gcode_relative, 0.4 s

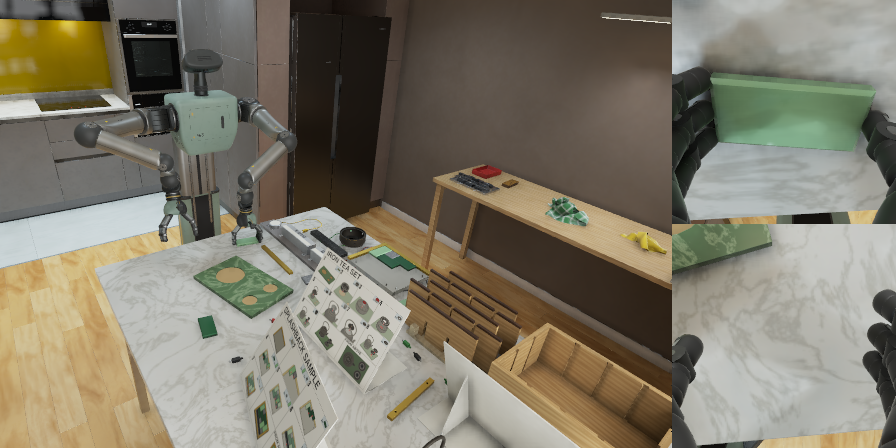R 486 -319 155, 42 -8 -90, -1 -100 9, 114, tips 0 -67 145, 23 65 146, 0 65 147, -23 65 146. L 456 5 16, 0 1 -100, -22 -98 -1, 100, tips 0 63 145, 23 -54 147, 0 -54 147, -23 -54 147. Base. Camera 2059 -820 1080, -67 57 -47, 62 78 7

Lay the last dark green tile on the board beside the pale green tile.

T1 G91 G1 X0.0 Y0.0 Z0.0 A0.0 B0.0 C0.0 S113.3
T2 G91 G1 X-0.1 Y1.6 Z11.9 A0.0 B0.0 C0.0 S83.3
T2 M100 (thumb) 0.0 -10.0 -0.9
T2 M100 (index) 0.0 5.1 -0.6
T2 M100 (middle) 0.0 5.4 -0.6
T2 M100 (ring) 0.0 6.6 -0.6
